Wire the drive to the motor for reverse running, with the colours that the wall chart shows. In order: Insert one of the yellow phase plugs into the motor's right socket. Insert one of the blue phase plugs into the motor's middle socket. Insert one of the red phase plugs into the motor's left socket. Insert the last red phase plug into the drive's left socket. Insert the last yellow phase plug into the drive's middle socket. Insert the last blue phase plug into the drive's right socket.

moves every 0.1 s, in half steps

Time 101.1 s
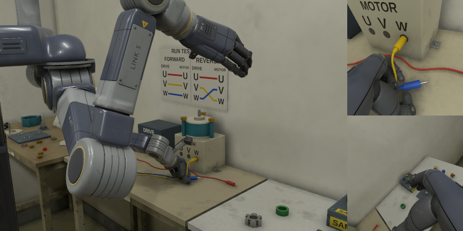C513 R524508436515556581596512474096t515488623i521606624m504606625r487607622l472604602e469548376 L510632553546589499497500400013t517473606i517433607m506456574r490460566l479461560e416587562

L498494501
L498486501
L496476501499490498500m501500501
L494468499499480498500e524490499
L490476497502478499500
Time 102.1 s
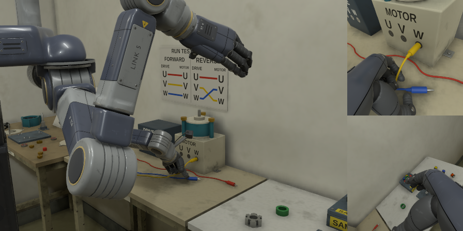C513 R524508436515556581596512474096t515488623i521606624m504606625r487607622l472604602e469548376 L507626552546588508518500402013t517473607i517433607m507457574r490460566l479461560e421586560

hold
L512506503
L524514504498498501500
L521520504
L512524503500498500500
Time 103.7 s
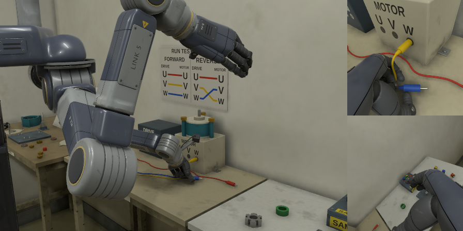C513 R524508436515556581596512474096t515488623i521606624m504606625r487607622l472604602e469548376 L512629553545589509521499402013t517473606i517433607m506457574r490460566l479461560e426584558

L502468496499478506500m501499501e543474490
L507474492498474507500
L511484491498476507500
L510492490498480504500
L505496491500486503500t500500501i500501500
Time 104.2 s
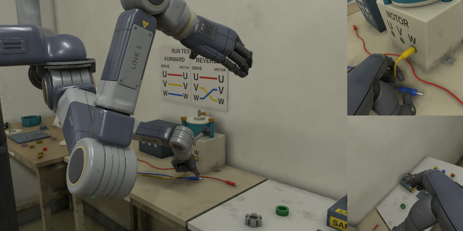C513 R524508436515556581596512474096t515488623i521606624m504606625r487607622l472604602e469548376 L514624552537591517542500409014t517473606i517432608m507456575r490460566l479461560e438578553

L504498492500492503500m499500499
Li500502500
Li501503500m499501499
hold
hold
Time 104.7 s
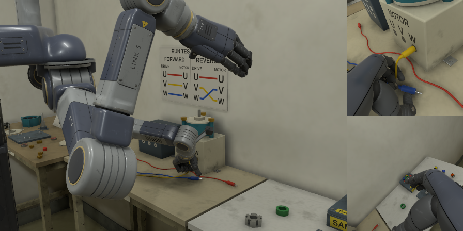C513 R524508436515556581596512474096t515488623i521606624m504606625r487607622l472604602e469548376 L515624551535592518545500411014t517473607i517432608m506456574r490460566l479461560e440576551

L494512505i500503499
L491526512502502499500i500503499
L493532513i500503499
L494532512502500499500i500502499
L495524506i500499500m501500501
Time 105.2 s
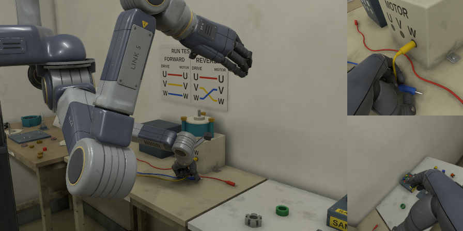C513 R524508435515556582596512474096t515488623i521606624m504606625r487607622l472604602e469548376 L514630553536591518545500411012t517473607i518435607m506457574r490460566l479461560e438578551

L496516501
Lm501499501
hold
hold
L497504505t500496500i500504500
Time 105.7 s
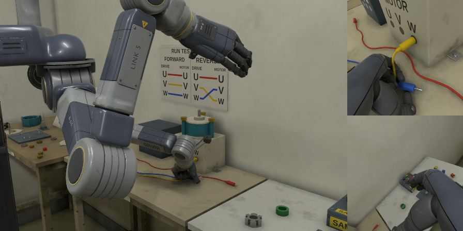C513 R524508436515556581596512474096t515488623i521606624m504606625r487607622l472604602e469548376 L514632553536591518545500410012t518472606i518433608m507456575r490460566l479461560e437579551

L493504508t500495500i500505500m499500500
hold
L495502504t499500500i500501500
Lt500492496i502509496m500500498r500500498l500500499
L497504502t501483491i503517490m500500497r500500497l500500497
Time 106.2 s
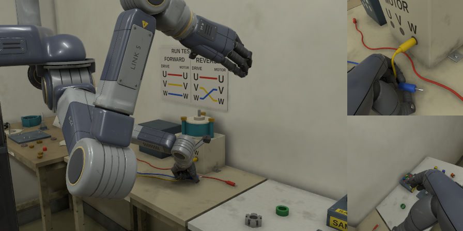C513 R524508436515556581596512474096t515488623i521606624m504606625r487607622l472604602e469548376 L513632554536591518545500410007t518469606i518438607m506456574r490460566l479461560e437579551

Lt503476486i505522485m500500497l501500497
L497498500i502520488m500500497r500500497
L491494495t503480489i498517490m500500497r500500497l501499497
L486492488t504482490i502517491m500500497
L483496488t502485492i502515492m500500497r500500497
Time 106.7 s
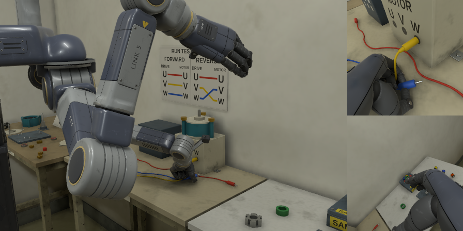C513 R524508436515556581596512474096t515488623i521606624m504606625r487607622l472604602e469548376 L512632553536591518545500411000t517463605i519442606m506456569r490460561l479460555e436580551

L483500488t502489494i502513494m500500497r500500497l500500498
L489502493t501491496i502511495m500500497l500500498
Lm501500497r500499497l500500498
Lm501500497l500499498
hold
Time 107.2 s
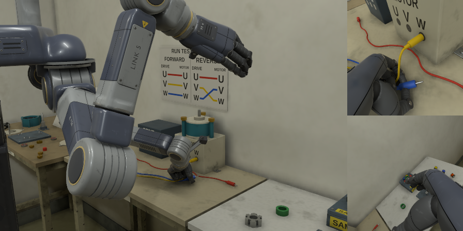C513 R524508436515556581596512474096t515488623i521606624m504606625r487607622l472604602e469548376 L510632551536591518545500411000t517464605i520441608m507456564r490459557l479460552e435581551

Li501512494m500499498r500499499
L497498500i501511494m500499499
Lt501495497i500506496m500500503r500500501l500500501
L498496501t500503500i499497499m500502507r500501506l501501506
L498496501500504500500t500508501i498492500m499501507l500501505
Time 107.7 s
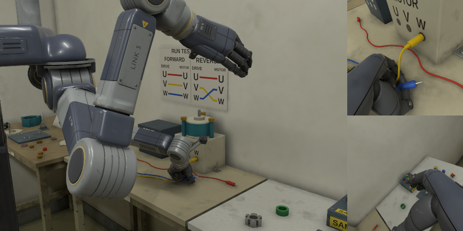C513 R524508436515556581596512474096t515488623i521606624m504606625r487607622l472604602e469548376 L510632551536591518545500410002t517465605i518441607m507456566r491459558l479459553e435581551

L497498502500510497500t500509502i499491501m499500507l500501503
L495500504502516496500t500508501i499492500m499499507r500500502l500500502e480508520
L495500504502522496500t500503500m500500507r500500502
L497500505501526494500
L497502505501528494500t500499500m500500503r500500502l500500502
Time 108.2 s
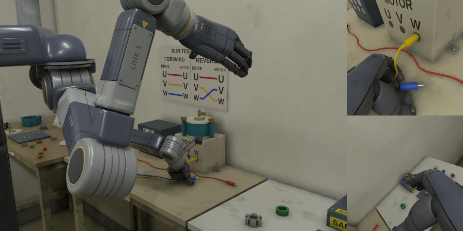C513 R524508436515556581596512474096t515488623i521606624m504606625r487607622l472604602e469548376 L510632552542590512529500404015t517474606i517431608m506457576r491459564l479460558e428584556

L497502502502526496500r500500502
L497502502502524496500i500501500
L497502502500518497500i500502500r499500502l500501501
L497502502500510497500t500498499i500502499m500500498
Lt500491497i501509497m500500497r500500499l501500498
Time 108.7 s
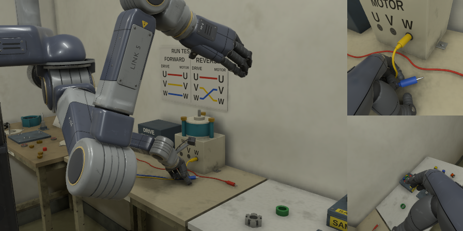C513 R524508436515556582596512474096t515488623i521606624m504606625r487607622l472604602e469548376 L510632552546589505510500400014t518473606i517431608m506457577r490460566l478461560e421587559

Lt501485494i503514493r500500497
L498502501t501486495i502514494m500500497
Lt500507503i499495503m500499500r500500502l500500502
Lt499511504i498493504
Li499494504m500500502r500500504
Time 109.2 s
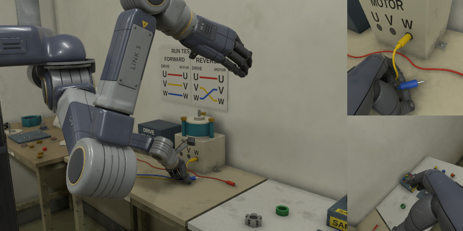C513 R524508436515556581596512474096t515488623i521606624m504606625r487607622l472604602e469548376 L510632552546589505509500400008t518469606i518435607m506456573r490460565l479461559e420587559

L498502504t500494498i501509497m500500499r500499500l500500499
L498504507t502481492i504519490m500500497r500500497l500500497
L498504507t503475487i505524485m500500497
Lt503479489i504518489m500500497r500500497l501500497
L497500502t502481489m500500497r500500497
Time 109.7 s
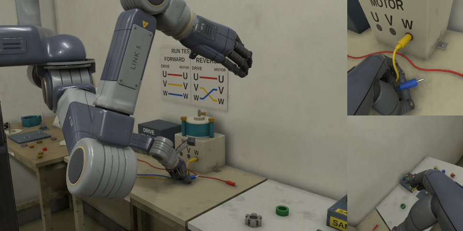C513 R524508436515556581596512474096t515488623i521606624m504606625r487607622l472604602e469548376 L510633553546589505510500400000t518464604i519442604m506456571r490460562l479461557e420587560

Li503517490m500500497l501499498
Lt502481488i504519489m500500497r500500497l500499498
Lt502480488i504520488m500500497l500500498
Lt502480487m500500497r500499497l500500498
L498498501t503480487i505521487m500500497l500499498
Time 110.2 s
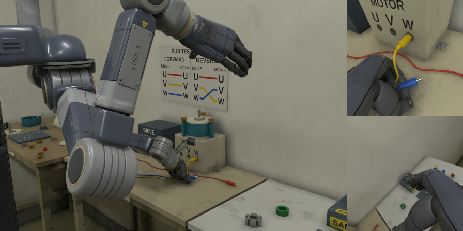C513 R524508436515556581596512474096t515488623i521606624m504606625r487607622l472604602e469548376 L510632553546589505510500400000t518463605i519441606m506456566r490460558l479460553e420587560

L498492501
L497484500t503479486i505522486m500499498r499499499l500499498
L496474498
L496464498e506492511
L496470498r500498499
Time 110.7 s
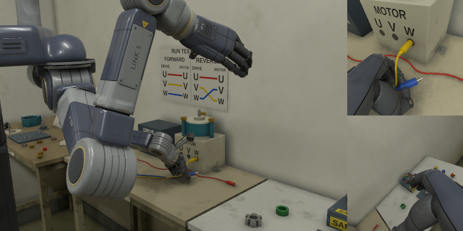C513 R524508436515556581596512474096t515488623i521606624m504606625r487607622l472604602e469548376 L510627552546588505509500400000t518463605i518441607m506455563r490459557l478459551e420586561

L497486500
hold
hold
L496498501
L488494497494494499500
L477488493487488500500
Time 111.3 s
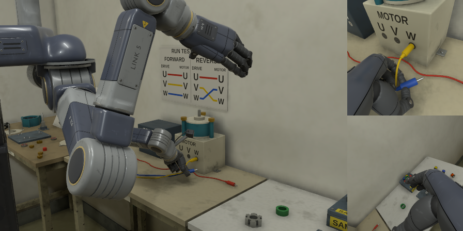C513 R524508436515556581596512474096t515488623i521606624m504606625r487607622l472604602e469548376 L509625552546589505510500401000t518463605i518441607m506455563r490457556l478459551e420586561

L459482489480476500500
L440476491472464499500
L433474502466460501500
L436478522466460501500
L462488545464460500500e481506505
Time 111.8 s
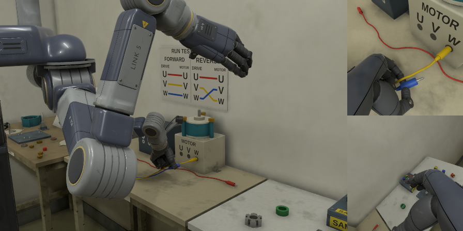C513 R524508436515556582596512474096t515488623i521606624m504606625r487607622l472604602e469548376 L494619552546589495541473413000t518463605i518441607m506455563r490457556l478459551e413590558

L490496561467460500500e501494514
L510498558471466502500e518486516
L519500544477474500500e524484514
L517500528484482499500
L509500515490488500500
